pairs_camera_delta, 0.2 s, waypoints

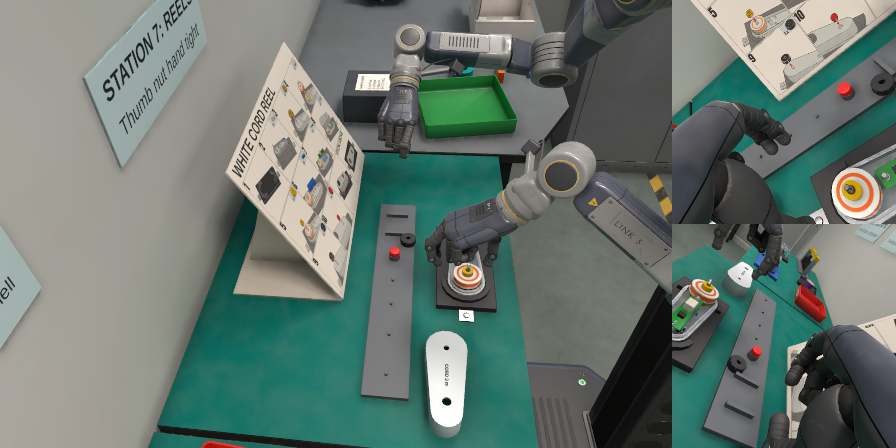R 141 -137 1110, -1 91 40, -22 39 -89, 14, tips 17 26 106, 17 68 108, 6 43 74, -10 40 66, -22 39 60. L 213 57 905, 4 72 69, 99 7 -14, 67, tips 15 -7 125, 23 -89 126, 6 -88 125, -10 -40 66, -21 -39 59. Base. Camera 794, -6 -72 -69

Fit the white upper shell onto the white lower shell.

R: grip=+1 thumb thumb_x=+1 thumb_y=-1 thumb_z=+1 index index_x=+0 index_y=+0 index_z=+0 middle middle_x=+0 middle_y=+1 middle_z=+0 ring ring_x=+0 ring_y=+0 ring_z=+0 little little_x=+0 little_y=+0 little_z=+0 | L: position x=-6 y=+20 z=-17 rotation rx=-0.3 ry=+0.0 rz=-0.5 grip=+2 thumb thumb_x=+0 thumb_y=+2 thumb_z=+0 index index_x=+0 index_y=+0 index_z=+0 middle middle_x=+0 middle_y=-1 middle_z=+0 ring ring_x=+0 ring_y=+0 ring_z=+1 little little_x=+0 little_y=+0 little_z=+1 | base forward=+0 left=+0 turn_left=+0.0
